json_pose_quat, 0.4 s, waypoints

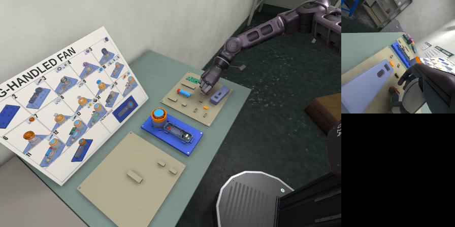R 480 -210 10, 25 14 -96, 16 97 19, 11, tips 15 22 90, 14 56 92, 6 37 62, -9 35 52, -19 34 48. Base. Camera 383 332 561, 27 -55 -79, -91 -42 -2
{"arm": {"position": [0.480, -0.210, 0.010], "rotation": [0.118, 0.094, 0.985, 0.084], "gripper": 0.011, "thumb": [0.015, 0.022, 0.090], "index": [0.014, 0.056, 0.092], "middle": [0.006, 0.037, 0.062], "ring": [-0.009, 0.035, 0.052], "little": [-0.019, 0.034, 0.048]}, "base": [0.000, 0.000, 0.000]}

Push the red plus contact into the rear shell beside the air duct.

{"arm": {"position": [0.481, -0.210, 0.013], "rotation": [-0.001, 0.102, 0.993, 0.065], "ring": [-0.009, 0.035, 0.054], "little": [-0.018, 0.034, 0.049]}}
